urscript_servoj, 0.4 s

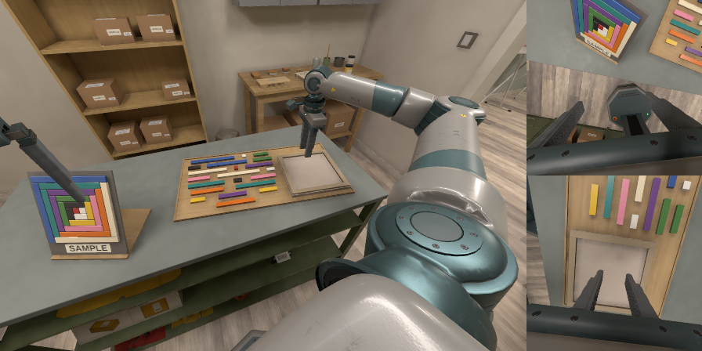R joints 73 82 -68 102 -91 96 -42, 488 -578 984, 0 0 -100, 88 -48 0, 46. L joints 115 34 -87 112 -64 97 -99, 494 123 1184, 0 0 -100, 0 -100 0, 128. Torso joints 712. Base. Head -40 44. Camera 117 -55 1442, 55 -46 -69, -64 -77 0
servoj([1.2802, 1.4312, -1.1950, 1.7856, -1.5907, 1.6668, -0.7285]) # right
rq_move(164) # right
servoj([2.0009, 0.5852, -1.5115, 1.9614, -1.1242, 1.7008, -1.7240]) # left
rq_move(0) # left
set_torso([0.712])
set_base([0.000, 0.000, 0.0000])
set_head([-0.6919, 0.7648])

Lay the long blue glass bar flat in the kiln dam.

servoj([1.2999, 1.1765, -1.1974, 1.6715, -1.6664, 1.7003, -0.6045]) # right
rq_move(210) # right
servoj([2.0009, 0.5844, -1.5114, 1.9629, -1.1238, 1.6999, -1.7218]) # left
set_base([0.000, 0.000, -0.0002])
